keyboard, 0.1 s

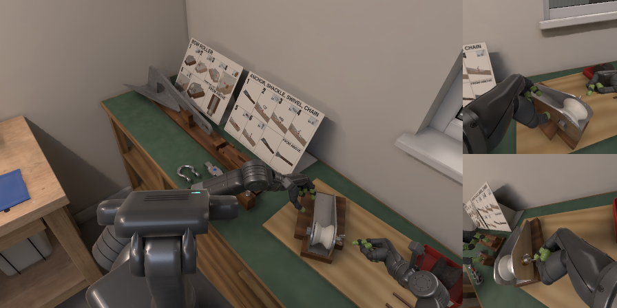R 388 836 492, -79 40 46, 58 26 77, 0, tips 21 44 80, 18 48 125, 6 43 74, -10 40 66, -22 39 60. L 249 775 602, 49 83 -27, -68 17 -71, 26, tips 15 -18 124, 15 -76 126, 7 -43 74, -10 -40 66, -21 -39 60. Base. Camera 941, 1 69 73, 100 -1 0

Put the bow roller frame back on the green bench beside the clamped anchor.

L> d2 r5 w3 i2 e3 j1 z6 thumb 0 2 0 index 0 -2 0
